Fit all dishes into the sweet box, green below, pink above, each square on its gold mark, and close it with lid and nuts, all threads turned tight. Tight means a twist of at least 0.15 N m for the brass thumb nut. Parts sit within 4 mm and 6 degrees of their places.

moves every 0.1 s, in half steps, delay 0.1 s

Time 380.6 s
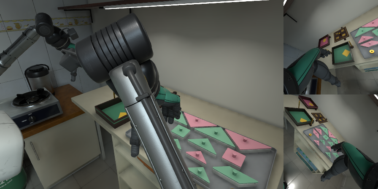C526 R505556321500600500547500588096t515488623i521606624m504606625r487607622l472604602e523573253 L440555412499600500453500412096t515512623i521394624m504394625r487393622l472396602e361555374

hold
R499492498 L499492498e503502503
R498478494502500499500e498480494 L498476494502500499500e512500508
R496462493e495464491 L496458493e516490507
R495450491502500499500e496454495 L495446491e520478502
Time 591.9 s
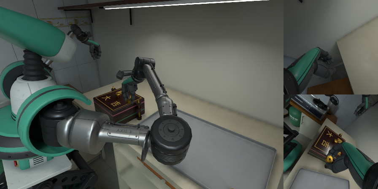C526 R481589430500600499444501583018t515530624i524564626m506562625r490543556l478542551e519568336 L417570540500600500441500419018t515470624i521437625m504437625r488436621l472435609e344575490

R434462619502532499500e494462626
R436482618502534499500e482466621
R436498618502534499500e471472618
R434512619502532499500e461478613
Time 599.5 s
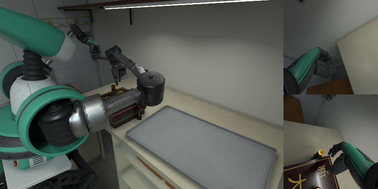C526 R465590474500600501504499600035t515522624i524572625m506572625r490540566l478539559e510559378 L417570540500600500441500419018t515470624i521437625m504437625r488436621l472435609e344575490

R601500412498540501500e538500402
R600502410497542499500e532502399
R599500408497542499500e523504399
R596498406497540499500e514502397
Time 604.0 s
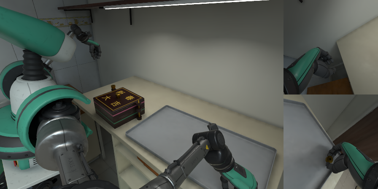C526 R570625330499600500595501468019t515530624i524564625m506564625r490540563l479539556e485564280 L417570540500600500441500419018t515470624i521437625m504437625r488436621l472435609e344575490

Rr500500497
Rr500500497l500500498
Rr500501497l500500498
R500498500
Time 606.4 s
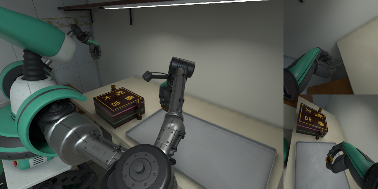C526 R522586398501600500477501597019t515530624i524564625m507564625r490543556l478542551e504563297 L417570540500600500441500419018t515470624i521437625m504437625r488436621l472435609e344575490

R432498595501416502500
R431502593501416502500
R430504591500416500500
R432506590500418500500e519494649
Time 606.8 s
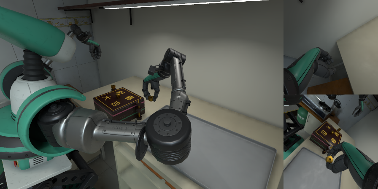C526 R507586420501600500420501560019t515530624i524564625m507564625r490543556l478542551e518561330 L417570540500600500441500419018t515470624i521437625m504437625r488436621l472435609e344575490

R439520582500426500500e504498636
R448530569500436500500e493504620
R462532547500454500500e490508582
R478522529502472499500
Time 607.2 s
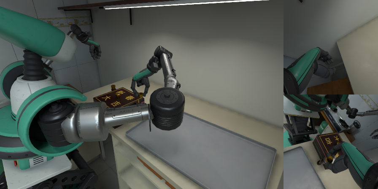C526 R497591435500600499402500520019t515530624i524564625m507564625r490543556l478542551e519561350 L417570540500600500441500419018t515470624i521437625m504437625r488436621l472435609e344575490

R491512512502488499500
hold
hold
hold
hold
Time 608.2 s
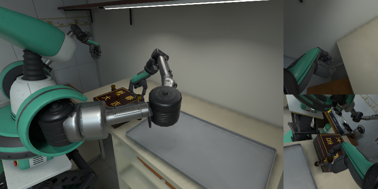C526 R495594437500600501401500512019t515530624i524564625m507564625r490543556l478542551e518562357 L417570540500600500441500419018t515470624i521437625m504437625r488436621l472435609e344575490

R499512498
R499512498
R499510498
R500510500
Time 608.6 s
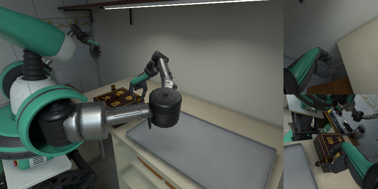C526 R495597437500600500401500512019t515530624i524564625m507564625r490543556l478542551e518564357 L417570540500600500441500419018t515470624i521437625m504437625r488436621l472435609e344575490

R500510500
R500512500
R500512500
R500508500
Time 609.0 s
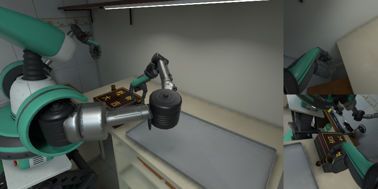C526 R494600437500600500401500512019t515530624i524564625m507564625r490543556l478542551e518565357 L417570540500600500441500419018t515470624i521437625m504437625r488436621l472435609e344575490

hold
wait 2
Lt500501500i500498501
Lt499510502i500487503m500493502r500505498l500501500
Lt499525502i501474502m500479503r501518485l503512494
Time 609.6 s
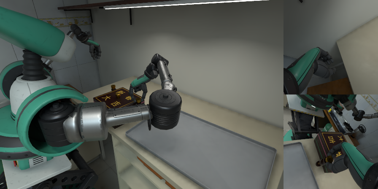C526 R494600437500600500401500512019t515530624i524564625m507564625r490543556l478542551e518565357 L417570540500600500441500419020t515471624i521435626m504436625r488436621l472435609e344575490

Lt500535499i502465498m502466501r502525465l507526477
Lt501531497i502474497m502467498r502518456l506523462
Li501484497m502478497r501505466l502511462
Lt500508498l500501478
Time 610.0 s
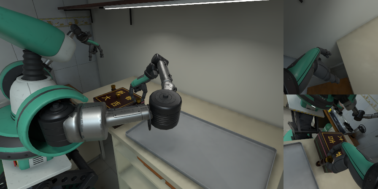C526 R494600437500600500401500512019t515530624i524564625m507564625r490543556l478542551e518565357 L417570540500600500441500419094t515508624i523398625m506400627r490462579l479462577e344575490

Lr500499495l501500492
Lr500499496l500500495
L504494495500498500500t500491501i500506501m500506500
L512482484500492500500t500485501i500511501m500511500
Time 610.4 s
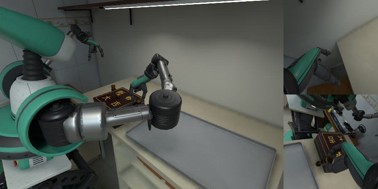C526 R494600437500600500401500512019t515530624i524564625m507564625r490543556l478542551e518565357 L417570540500600500441500419096t515512623i523396625m506394625r490460568l479461561e344575490

L524480465500484500500t500486501i500510500m500512500
L539490440500474500500t500488500i500506499m500512500
L554506418500464500500t500488500i500507499m500512500e529490511
L568522401498456501500t500487500i500510500m500512500e533476513
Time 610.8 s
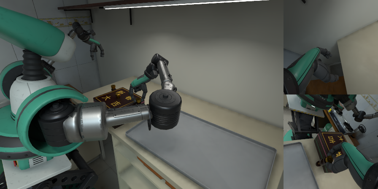C526 R494600437500600500401500512019t515530624i524564625m507564625r490543556l478542551e518565357 L423568531500600500454500411070t515494625i523408626m506410625r490460566l478461560e349575492

L568534398498454501500t500488500i500510500m500512500e540468514
Rt501520494m499491497 L564544407498458501500t500491500i500511500m500512500e542462513
L559548415497462499500t500498500i500511500m500505500e537442509
L558554413497462499500t500498500i500505500m500504500e542424506
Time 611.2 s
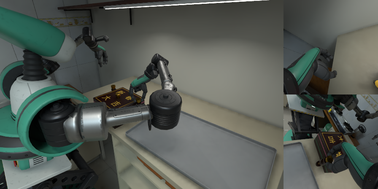C526 R494600437500600500401500512019t515530624i524564625m506564625r490543556l478542551e518565357 L436575510500600501483501401041t515480625i523422626m506425625r490460566l478461560e356569494

L559560410497460499500t500500499e563418501
L559564410498458501500t501491498i500503499m500506499r500500498l501500499e577422497
L554558418500460500500t500499500i500502500m500501500r500500499l501500500e589434490
L544548433500468500500t500494499i500505499m500503499r500500499l500500499e581454488
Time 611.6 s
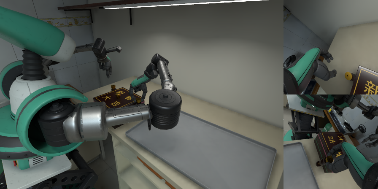C526 R495600437500600500401500512019t515530624i524564625m506564625r490543556l478542551e518565357 L447588491500600501512501401032t515476623i523427625m506429625r490460565l479461559e369553494

R500504500 L530534452497478499500t500503501i501500500m500498500r500500501l500500501e561474490
L519520473497486499500e532484491
Lt500504501
Li500499500
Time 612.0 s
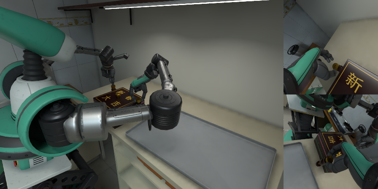C526 R495600437500600500401500512019t514530624i524564625m506564625r490543556l478542551e518565357 L453594482500600500527500404035t515478624i524428625m506428625r490460566l479461560e382545491

hold
L500500500
hold
hold
L500500500
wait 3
L501500502
hold
hold
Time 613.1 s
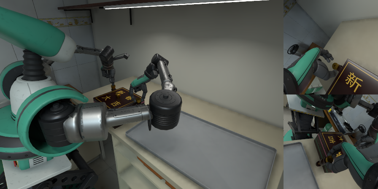C526 R494600437500600500401500512019t514530624i524564625m506564625r490543556l478542551e518565357 L453594482500600500527500404036t515479625i524428625m506428625r490460566l479461560e382546491

hold
L500504500
L502506499t500499500e501492497
L502514499i500501500m500501500e498486497
L502518499t500498500i500502500m500502500e498486497
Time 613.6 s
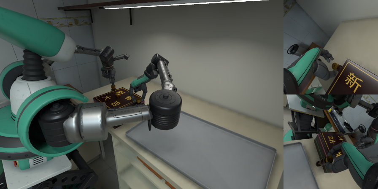C526 R494600437500600500401500512019t514530624i524564625m506564625r490543556l478542551e518565357 L453595483500600500527500404036t515478625i524428625m506428625r490460566l479461560e382545491

L500524500t500496499i500501500m500501500r500500499l500500499e502498499
L500524500t500490498i499504499m500503499r500500498l500500498e502498499
L500520500t500496500i500504500m500504500r500499500l501500500e501492497
L500512500t500498501r500500501l500500501e501486495
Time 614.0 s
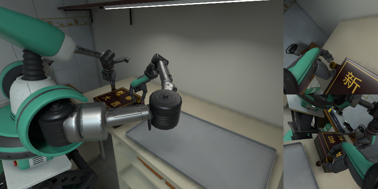C526 R494600437500600500401500512019t514530624i524564625m506564625r490543556l478542551e518565357 L453599482500600500527500404029t515474624i524430625m506430625r490460565l479461559e383544491

Rt502519494i498488496 Lt500505501i500503501m500503501r500500501l500500501e499494498
Lt500504500i500504500m500504500
Li500505500m500499500
Lt500494499i500502499m500502499
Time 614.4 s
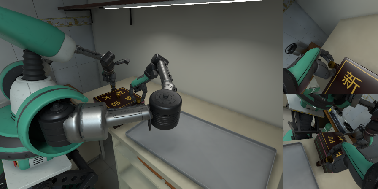C526 R494600437500600500401500512019t515530624i524564625m506564625r490543556l478542551e518565357 L453601482500600500527500404026t515475624i524434626m506434625r490460566l479461560e383542490

Lt501483496i499506498m500506498r500500498l500499498
Lt502474492i498511496m500511496r500500497l501500497
R500504500500508500500t502523491i498486495m500489496 L500500500500508500500t502481494i498510497m500509497r500500497l501499497e496494498
R500504500500528500500t502524491 L500500500500528500500t501485495i498508497m500508497r500500497l501499497e476478495
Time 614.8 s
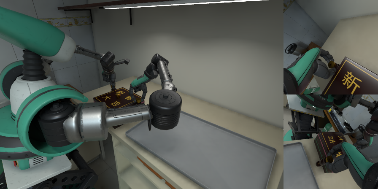C526 R494600437500600500401500512019t515530624i524564625m506564625r490543556l478542551e518565357 L453601482500600500527500404020t515470623i524436625m506435625r490460564l479461558e383542490

R500504500500552500500t503525491 L498500501500554500500r500500497
R500502500499580498500e509490428 L498500501500582500500i499508498r500500497l500500498
R498502501499600498500 L499500503500600500500t501484495i499509498r500500497l500500498
R498502501500608500500 L499498503500608500500t501481494i499510497m499509496l500500498
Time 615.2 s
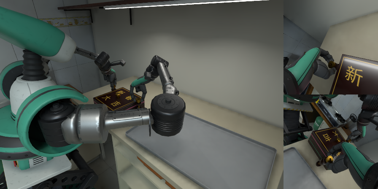C526 R494600437500600500411500546018t514530624i525563625m506563625r490543556l478542551e519564348 L453601482500600500491500400020t516470623i523436625m507435624r490460561l479460555e373541491

R498502501501608502500e496476426 L501498502502608499500t501478493i498511497m499510496r500499497l500499498
R498502501501606502500 L501498502501606497500t502477492i498512496m499511496l500499498
R497502499500604500500 L499498503499604498500
R497500502500602500500 L500498504499600498500t502477492r499499499l500499499
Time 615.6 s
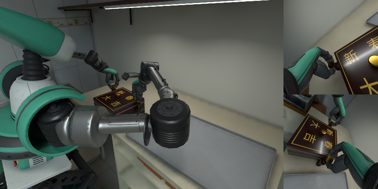C526 R494600437500600499468501595018t513530624i524563625m506563625r490543556l478542551e518560333 L453601482499600500424499435019t515470624i523436625m505435624r490459557l479459552e353549492

R497500502500600500500 L502498503499598498500
R497500502502598499500e500474539 L502498503501598497500
R498500501499598498500t507525491 L502498503499598498500r500498499e512506509
R499500503499602498500 L502498503499602498500
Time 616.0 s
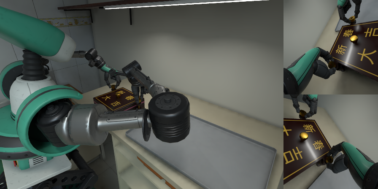C526 R494600437499600500546500589018t512530624i524562625m506564625r490543556l478542551e518554339 L453601483499600501401499510019t516470624i523436625m505436624r490458557l478458551e347555491

R499500503499606498500e486468600 L505498504499606498500
R499498503499608498500 L504498502497608499500t499477491
R499498503497608499500e469458603 L505498501497606499500
R499498503499592498500e462444582 L504498500497592499500
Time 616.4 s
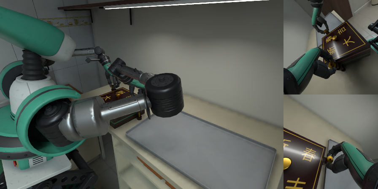C526 R494600437499600500591501542018t513530624i524563625m506563625r490543556l478542551e516549353 L453601483500600501428499569019t517470624i524436625m505436624r490457556l478458551e356556494

R499498503499570498500e461442560 L504498500500570500500
R501498502499542498500 L504498500500540500500
L504498500498516501500
Lt497478492
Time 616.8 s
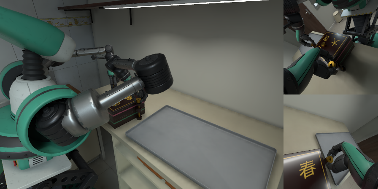C526 R494600437500600500600500490018t513530624i524563625m506563625r490543556l478542551e510540366 L453601483500600500472500596018t517469624i524436625m505436625r490457556l478458551e369557495

hold
L500500500500500500500
Rt507525490m500488495
hold
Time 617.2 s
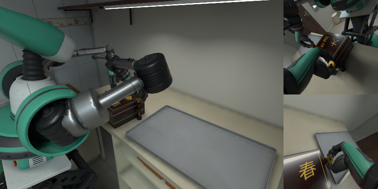C526 R494600437500600500600500490018t513530624i524563625m506563625r490543556l478542551e510540367 L453601483500600500473500596018t516469624i524436625m505436625r490457556l478458551e369557495

hold
L500500500500500500500
hold
hold
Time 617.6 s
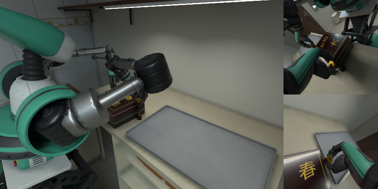C526 R494600437500600500600500490018t514530624i524563625m506563625r490543556l478542551e510540366 L453601483500600500473500596018t514469623i524436625m505436625r490457556l478458551e369557495

L503500501
hold
L500500500
hold
hold
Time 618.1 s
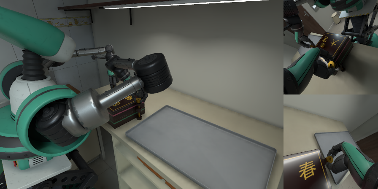C526 R494600437500600500600500490018t515530624i524563625m506563625r490543556l478542551e510540366 L453601483501600500473500596018t513469623i524436625m505435625r490457556l478458551e369557495

hold
Rt504517495i498491497m500493497 L504498500500498500500t501485495i499507498m501507497
R499498503500498500500t501504499i499498499m500498499e496488498 L507498500500496500500t500497499i500502499m500502499
R499498503500494500500t500499500i500501500m500501500e494480494 L507498500500494500500t500501500i500499500m500499500
R499498503500490500500t500499500i500501500m500501500e495480491 L504498500500492500500i499499500m499499500
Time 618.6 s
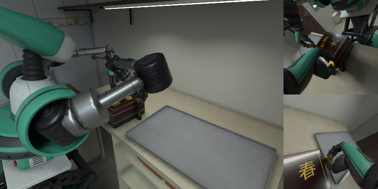C526 R494600437500600500600500491019t514529624i524563625m506564625r490543556l478542551e510539366 L453601483500600500472500596020t514470623i524436625m506435625r490457556l478458551e369557495

R501498502501478502500t500498500i500501500m500501500e500488484 L503498501500478500500t499501500i499498500m500497500
R501498502501460502500t501498500i500502500m500502500 L501498502500460500500t499501500i500498500m500497500
R498498501500432500500t501496500i500504500m500504500r500499502l500499501 L500498500500432500500t499502500i500498500
R496500498500408500500r500498506l501498505 L497500499500408500500
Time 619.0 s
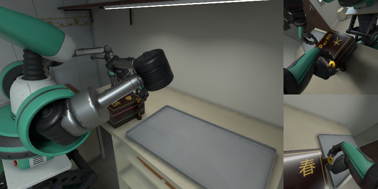C526 R494600438499600500600501507024t514526624i524566625m506566626r490543556l478542551e510537362 L454601483500600500457500590025t513472624i524433625m505433625r490457556l478458551e365556495

R497500495501394502500i499503500r500499504l500499503 L497498499499394498500t501502500m500499500r500500503l500500502e418494482
R500498496503392501500r500497504l501498503 L496498498499392498500t501502500i500499500m501499500r500501504l501502505
R500498496503396501500r500498504l501498503 L498498497499396498500r500502507l501503504
R499500498501400502500r500499505 L499500498500400500500t501501500r500501504l501502504
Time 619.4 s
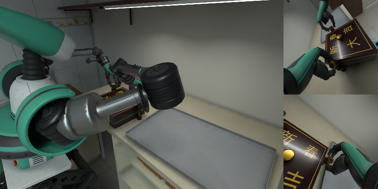C526 R494600438500600499571501571031t515524624i524570625m506570626r490541561l478540555e515542344 L454601483499600500408499540028t514475624i524431625m505431625r490457559l478459553e350556492

R500500500501402502500 L500498500500404500500r500500503l500500503
R502498499503404501500l500500501 L498500501502406499500r500500502l500500503e508480498
R503500498504406502500l500500501 L499500498502406499500r500500502
R502498499502406503500 L499498498500406500500
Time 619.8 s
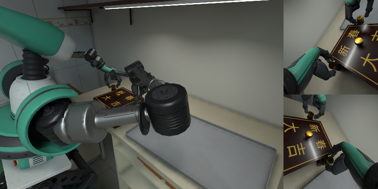C526 R494600437501600499507501600031t515523624i524570625m506570626r490540566l479538558e517550332 L453601483500600499404499471030t515475624i524431625m506431625r490458564l479460558e346554491

R503500501501404502500l500501501 L500500500500404500500r500501501e569458508
R503500501501398502500 L500500500501398502500r500501501l500500501
R502500499499394503500 L500500500502392503500
R500500500499392503500 L501500497502390503500
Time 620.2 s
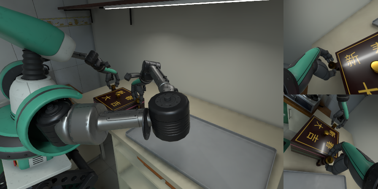C526 R494600437501600500441501581031t515523624i524570625m506570626r490540566l478539559e518556336 L453601483501600499446500416030t515475624i524431625m506431625r490459565l479461559e359546492

R500500500499398503500t500503500i500497500m501495499e495514588 L499500498501398502500t500498500i500503500m500503500e607474489
R498498501499418503500t500504500i500496500m501494499 L499500498499418503500t500497501i500504501m500504501e582474485
R498498501500442500500t500504500i500496500 L499498498499442503500i500504500e558468480
R497498499500470500500t500504500i500496500m499500500 L499498498499470503500t500496500i500505500m500504500
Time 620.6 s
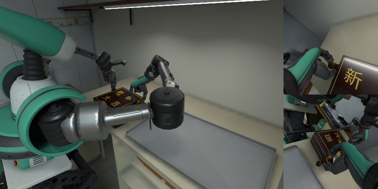C526 R495600437499600500403499524026t515526624i524567625m507566625r490540566l478539559e518560352 L454601483501600500513500401026t515474624i524433625m506433625r490460566l478461560e379541490

Ri500496500m500501500 L499498498501490502500t500495500i500506500m500501500
Rt500501500i500499500m500499500 Lt500499500i500501500m500502500
R499500498499500498500t502511497i499496498m500494498r500500498l501500499 Lt501489497i499505498m500507497r500500499l501500499
Rt502518495i499493498m499491497r500500497l501500497 Lt502480493i498509496m499511495r500500497l501500497
